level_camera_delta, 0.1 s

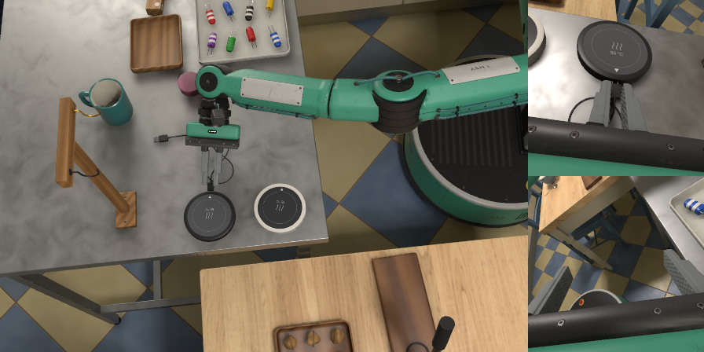R 86 1040 943, 12 50 -86, -93 36 8, 110. L -188 1131 462, -11 53 -84, -99 -9 7, 13. Camera 2011, -6 92 38, 100 6 0

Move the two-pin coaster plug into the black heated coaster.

R500500500 L500500498500500500494
